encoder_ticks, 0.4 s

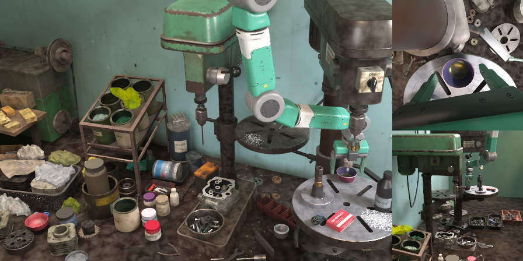R joints 19 1 17 74 8 -74 -76, 324 -196 446, 11 9 -99, 61 -79 0, 93. Torso joints 71. Base. Camera -1134 -771 1479, 65 58 -49, 64 -77 -5
2263,2062,2244,2895,2134,1210,1186,93,71,0,0,2048

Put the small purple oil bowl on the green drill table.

2267,2083,2247,2824,2130,1261,1175,85,71,0,0,2048
